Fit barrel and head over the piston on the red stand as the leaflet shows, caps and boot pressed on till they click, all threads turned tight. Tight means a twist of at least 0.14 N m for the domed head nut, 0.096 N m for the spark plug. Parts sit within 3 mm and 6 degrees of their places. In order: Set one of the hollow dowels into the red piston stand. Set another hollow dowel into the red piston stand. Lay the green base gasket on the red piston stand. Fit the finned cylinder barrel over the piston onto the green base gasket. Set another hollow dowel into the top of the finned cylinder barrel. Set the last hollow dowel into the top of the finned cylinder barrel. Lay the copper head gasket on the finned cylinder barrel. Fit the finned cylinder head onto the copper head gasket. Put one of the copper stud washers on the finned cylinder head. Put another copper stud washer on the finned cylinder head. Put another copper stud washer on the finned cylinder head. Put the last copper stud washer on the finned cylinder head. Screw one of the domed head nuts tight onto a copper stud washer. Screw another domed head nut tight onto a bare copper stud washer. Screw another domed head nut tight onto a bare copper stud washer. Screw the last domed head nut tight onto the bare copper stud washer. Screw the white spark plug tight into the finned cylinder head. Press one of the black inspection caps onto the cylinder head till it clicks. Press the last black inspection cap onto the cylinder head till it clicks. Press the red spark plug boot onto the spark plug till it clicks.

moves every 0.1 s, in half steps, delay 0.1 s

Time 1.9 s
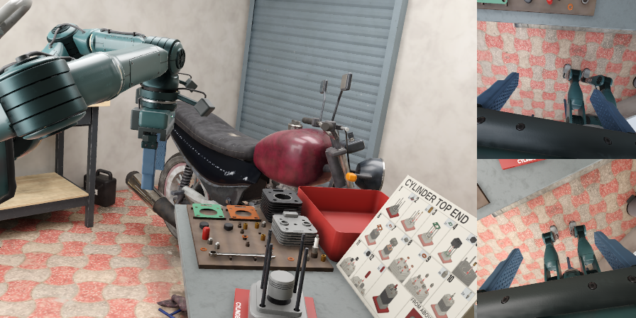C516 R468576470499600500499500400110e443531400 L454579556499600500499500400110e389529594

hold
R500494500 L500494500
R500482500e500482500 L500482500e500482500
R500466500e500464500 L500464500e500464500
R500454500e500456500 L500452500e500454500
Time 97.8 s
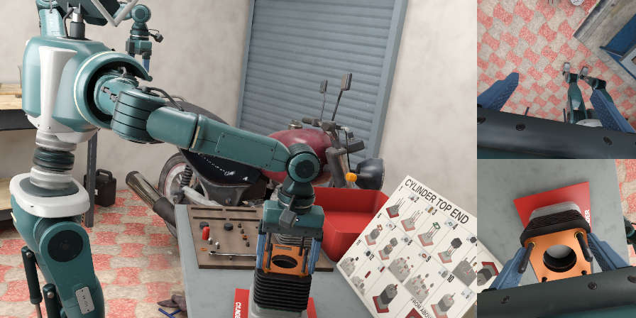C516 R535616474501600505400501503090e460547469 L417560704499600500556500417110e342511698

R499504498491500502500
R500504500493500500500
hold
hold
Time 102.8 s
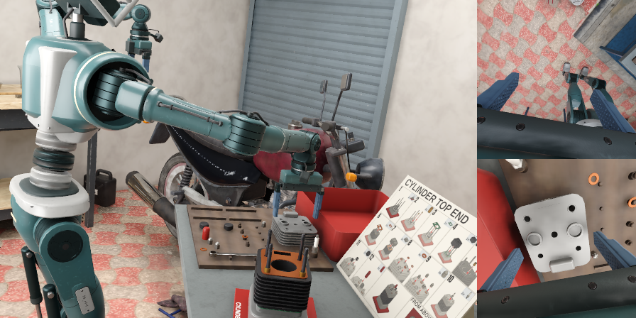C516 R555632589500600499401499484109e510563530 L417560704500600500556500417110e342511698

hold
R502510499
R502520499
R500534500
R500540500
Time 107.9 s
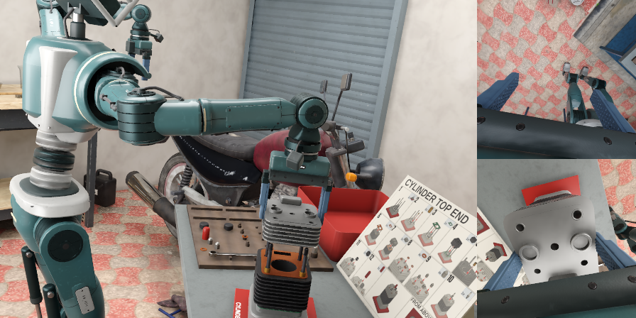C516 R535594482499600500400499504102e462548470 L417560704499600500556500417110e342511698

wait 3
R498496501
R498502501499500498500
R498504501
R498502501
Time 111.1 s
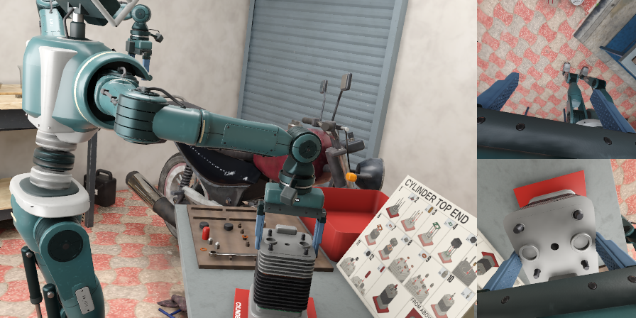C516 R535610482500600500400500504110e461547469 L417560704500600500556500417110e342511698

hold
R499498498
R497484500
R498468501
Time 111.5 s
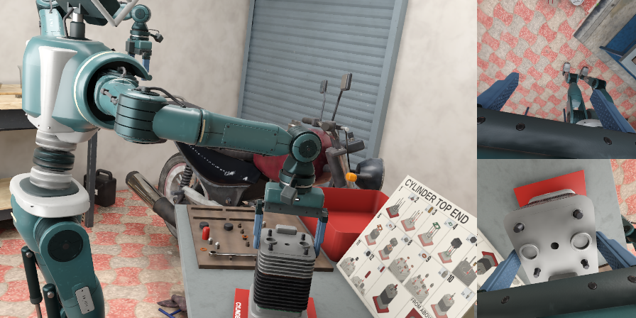C516 R535609482500600500400500504109e461547469 L417560704499600500556500417110e342511698

R500452500
R500448500
R500458500
R500476500
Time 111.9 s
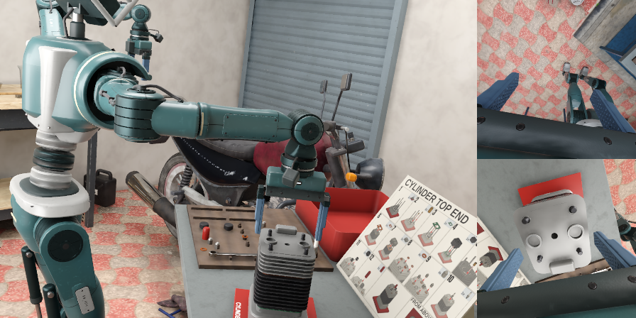C516 R535600483500600500400500504109e461547469 L417560704499600500556500417110e342511698

R500490500
hold
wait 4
R502502499
hold
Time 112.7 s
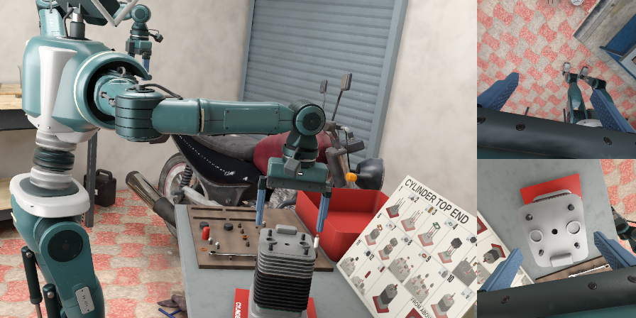C516 R535597483500600500400500504109e461547469 L417560704500600500556500417110e342511698

hold
hold
R503500518500496500460
R509500538500488500460
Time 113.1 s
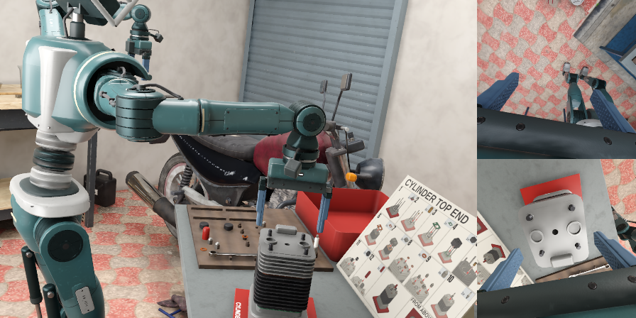C516 R535598484500600500400500503109e461547470 L417560704500600500556500417110e342511698

R516504568500478500460
R522512593500472500460
R523522602500470500460
R523530605500470500460
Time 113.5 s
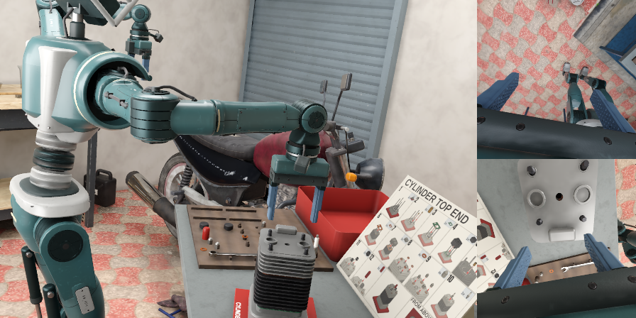C516 R540600502500600500401500483073e470547473 L417560704500600500556500417110e342511698

R522542601500470500460
R521550596500472500461
R519554593500472500500
R521556592500472500500
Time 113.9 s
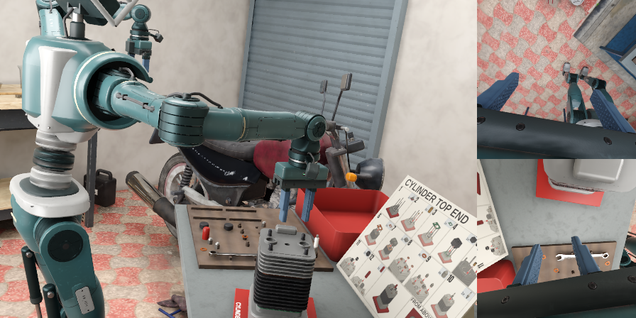C516 R543609521499600500406499465041e479549479 L417560704499600500556500417110e342511698

R522560593500472500500
R521560592502474499500e555518554
R518562589502472499500
R520566580500474497500
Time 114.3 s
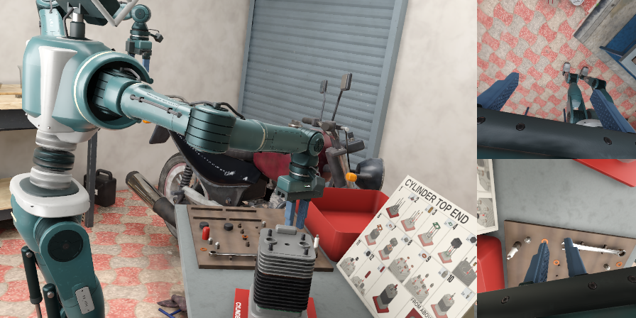C516 R548624544499600500418499443025e494555493 L417560704500600500556500417110e342510698

R514576556499482498500
R508578534500492500500
R504560515
R500536503
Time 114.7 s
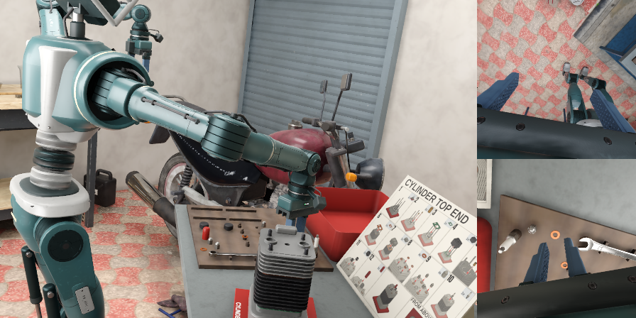C516 R550640553499600499423499437025e500561502 L417560704499600500556500417110e342511698

R500516500
hold
R502500499
hold
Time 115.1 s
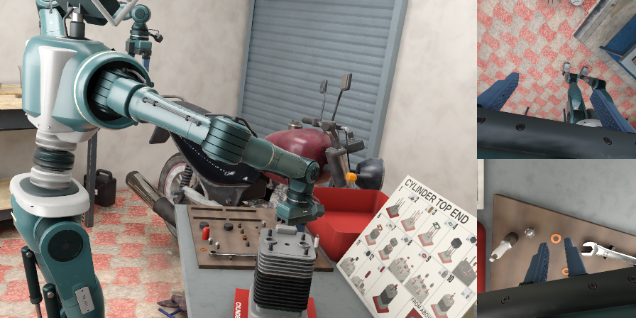C516 R550642553500600500423500437025e500562503 L417560704500600500556500417110e342511698

R500502500
R500512500
R503524500
R503528500
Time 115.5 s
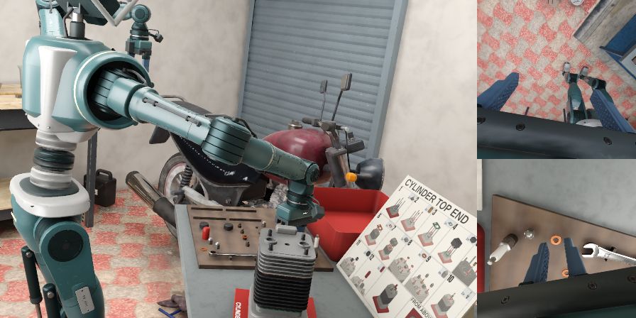C516 R550644553500600500423500437025e500562503 L417560704500600500556500417110e342511698

R500526500500498500500
R500514500
R500504500
hold
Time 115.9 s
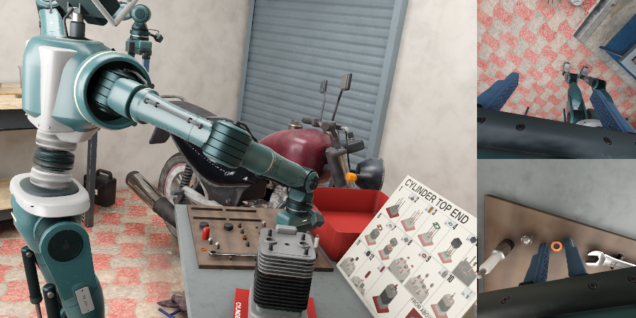C516 R550648553500600500423500436025e500564505 L417560704500600500556500417110e342511698

hold
R500500500500500500475
hold
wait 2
R499492498
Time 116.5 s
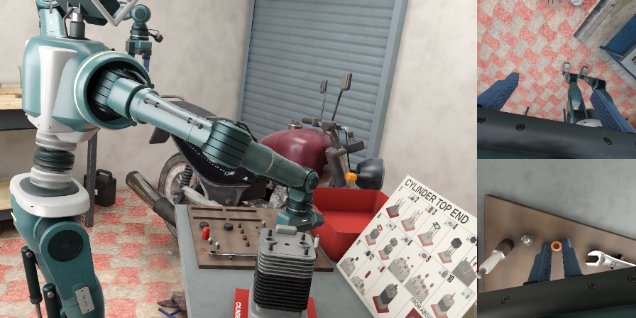C516 R550648553500600500423500436017e500564505 L417560704500600500556500417110e342511698

R498474494
R495452479500506500500
R485432454500514500500
R479422431500518500500
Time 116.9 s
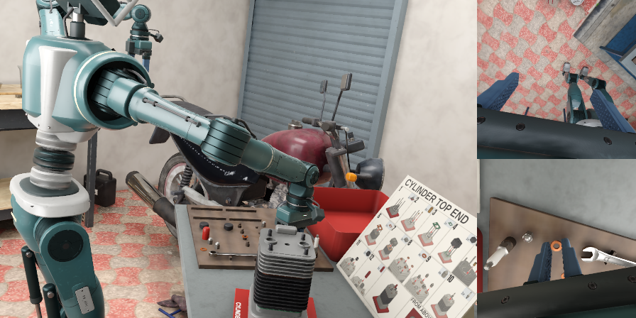C516 R549641550500600500421500439017e497560498 L417560704499600500556500417110e342511698

R474422422500520500500
R475424419501522502500
R475426419501522502500
R474426417498520501500
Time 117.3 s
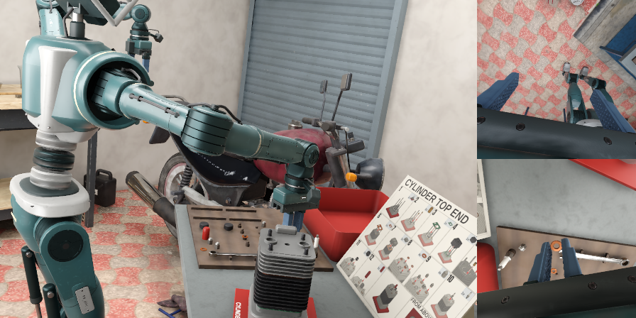C516 R544623532500600500412500452017e485552484 L417560704499600500556500417110e342511698

R474424417498520501500
R473428416500522500500
R474434415500522500500e443488463
R472442409501524502500e445494469
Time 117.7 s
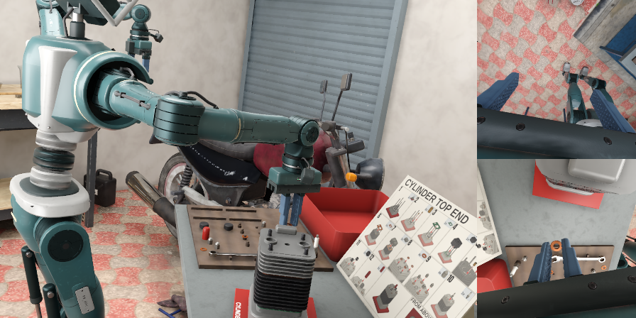C516 R539609516501600500407501464017e475548476 L417560704499600500556500417110e342511698

R470456403501526502500e441496471
R467470395498526501500
R467486392498528501500
R468498397500528500500
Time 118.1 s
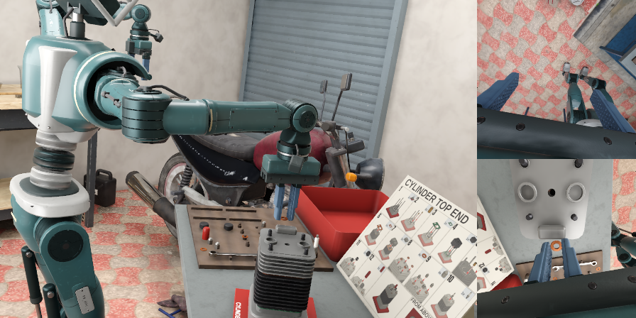C516 R532598492500600500401500485017e459546469 L417560704500600500556500417110e342511698

R471504404500528500500
R478508424498522501500
R485514454
R493514478499504498500
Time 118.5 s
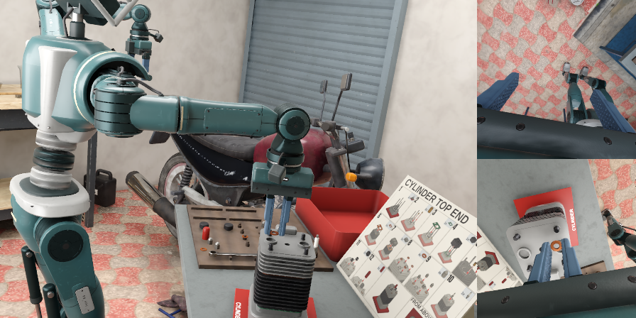C516 R527599473500600500400500503017e451545467 L417560704500600500556500417110e342511698

hold
R500502500500500500500
R501500502
hold
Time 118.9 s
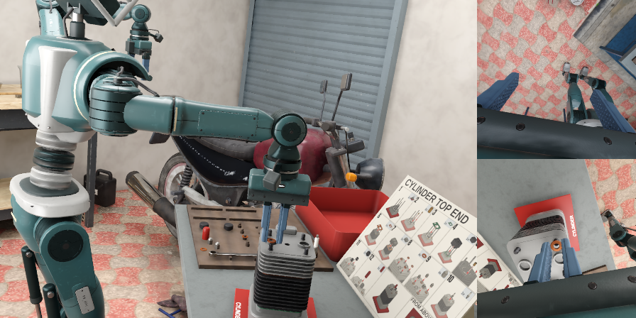C516 R526601472500600500400500504017e451545466 L417560704500600500556500417110e342511698

R500502500
R498506501
R498510501e502510499
R500512500e500506500
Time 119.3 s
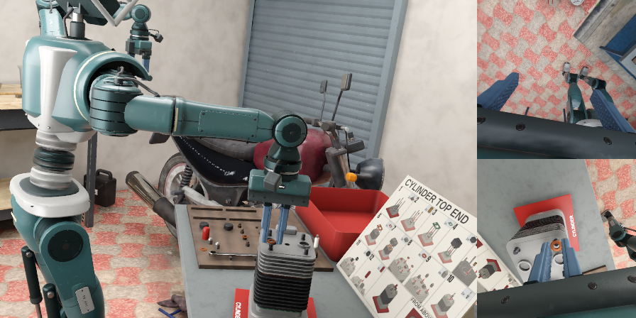C516 R526602472500600500400500504017e451546466 L417560704500600500556500417110e342510698

R501510502e500502500
hold
R500500500
hold
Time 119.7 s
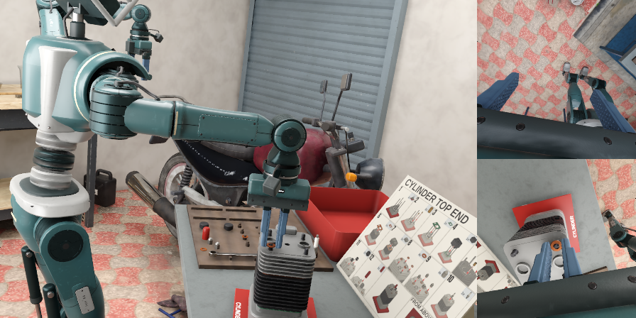C516 R526603472500600500400500504017e451546466 L417560704500600500556500417110e342510698

hold
R500504500
R500508500
R500510500
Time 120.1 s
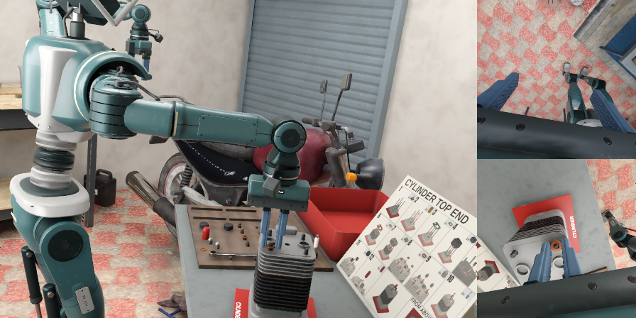C516 R526604472500600500400500504017e451546466 L417560704500600500556500417110e342510698

R500510500
hold
R500502500
hold
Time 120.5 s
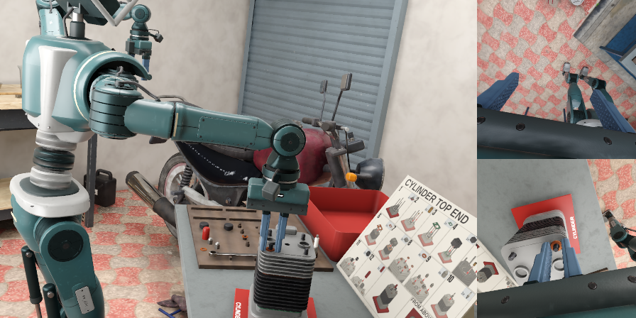C516 R526605472500600500400500504017e451546466 L417560704500600500556500417110e342510698

hold
R500502500500500500510
R500502500500500500507
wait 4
R498492504
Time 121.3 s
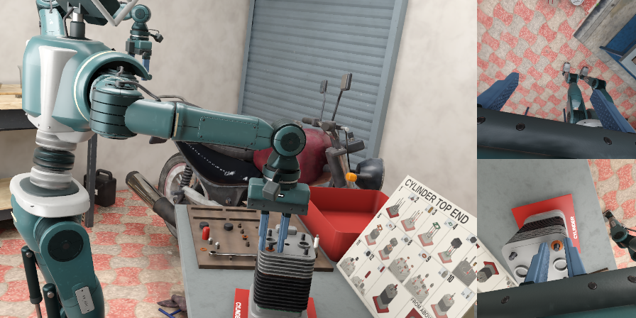C516 R526605472500600500400500504024e451546466 L417560704500600500556500417110e342510698

R500476510
R505466536500490500500
R511470579500472500500
R515484608500462500500
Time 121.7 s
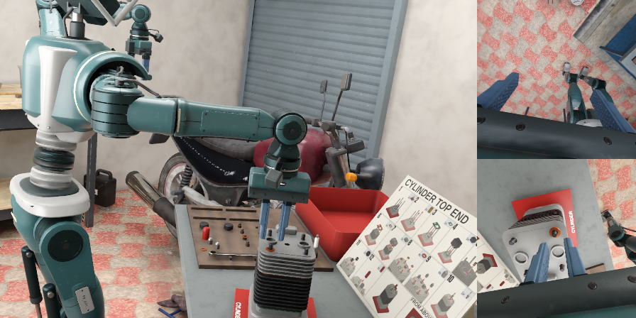C516 R527600481500600500400500495024e453545467 L417560704500600500556500417110e342510698

R517496617500460500500
R517510617500460500500e552510516
R516526615500462500500e557514520
R514542609500466500500
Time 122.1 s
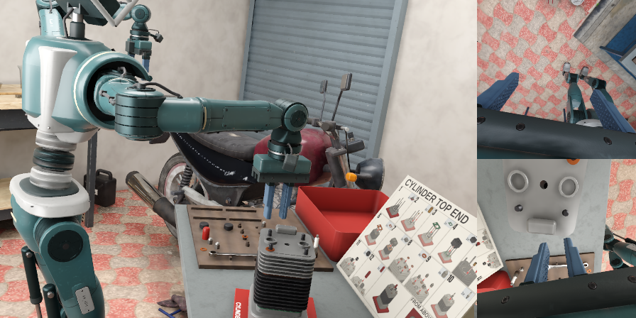C516 R530602506500600499406500465024e464547471 L417560704499600500556500417110e342511698

R514554606500466500500
R514562599500466500500
R514564599503468500500
R514566596503468500500
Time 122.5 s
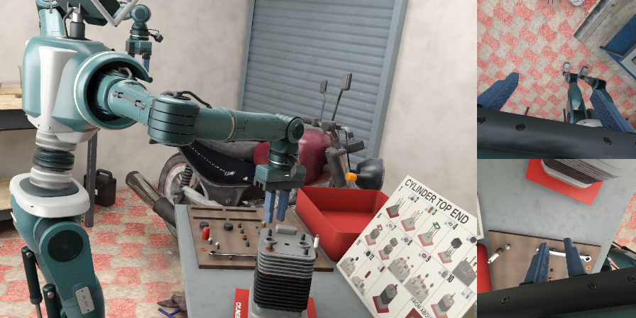C516 R533615529500600500418499443024e478550478 L417560704500600500556500417110e342511698

R513568598500468500500
R513566598499468498500
R514566599502468499500
R513564595502468499500e558528572
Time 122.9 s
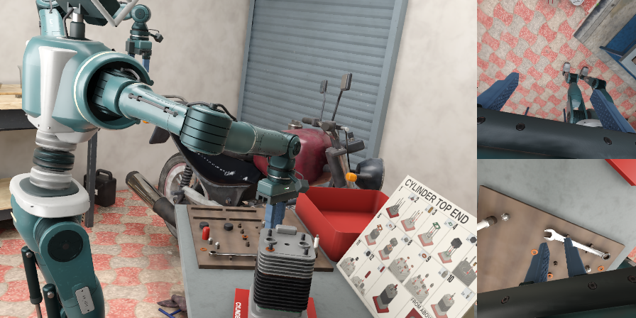C516 R536630551500600500435499424024e493556492 L417560704500600500556500417110e342511698

R513560588500468500500
R510550570500476500500
R505538544502488499500
R504522519502496499500
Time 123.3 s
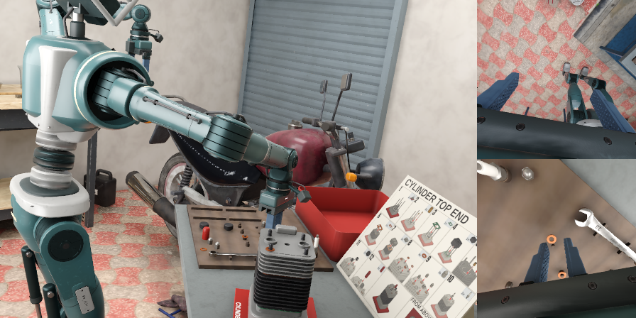C516 R537641566500600500449499414024e501562505 L417560704499600500556500417110e342510698

R502508506
hold
hold
R500512500
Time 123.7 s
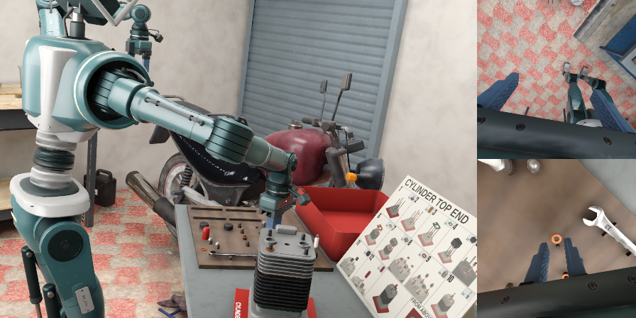C516 R538642567500600500449500414024e501562505 L417560704500600500556500417110e342510698

R500526500
R500530500
R502526499
R500514500
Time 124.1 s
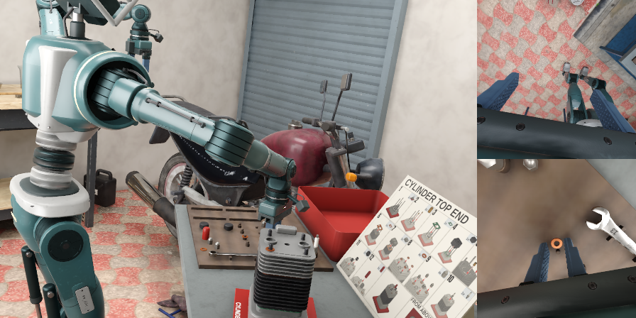C516 R538647567500600500449500414024e502564507 L417560704499600500556500417110e342510698

hold
R500502500
hold
R500502500500500500476
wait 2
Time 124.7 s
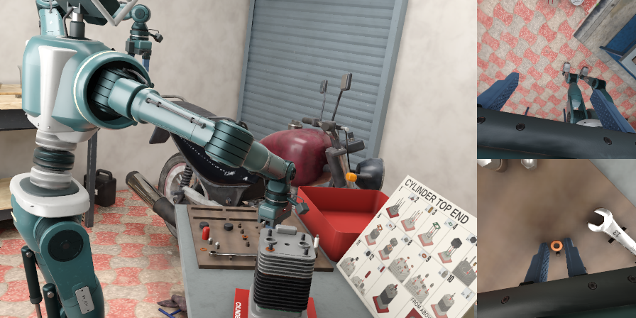C516 R538648567500600500449500414019e502564507 L417560704500600500556500417110e342510698

hold
R500498500
R500482497
R502460489
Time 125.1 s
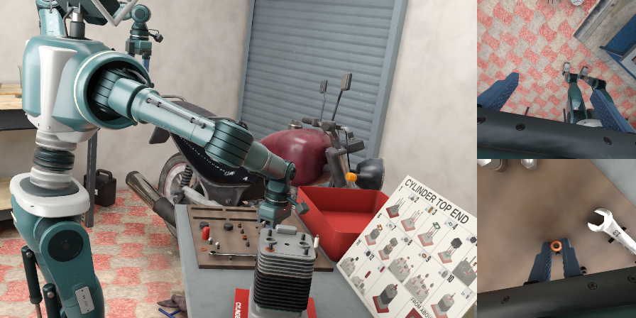C516 R538648567500600500449500414017e501564506 L417560704499600500556500417110e342510698

R503438460500508500500
R505426429500516500500
R505426412500518500500
R506428404500518500500
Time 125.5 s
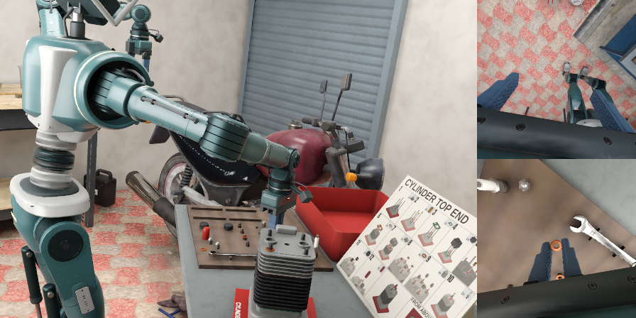C516 R539634556500600500443500418017e495557495 L417560704500600500556500417110e342510698

R506432404498520501500
R507432405498520501500
R506430404500520500500
R506430404500520500500
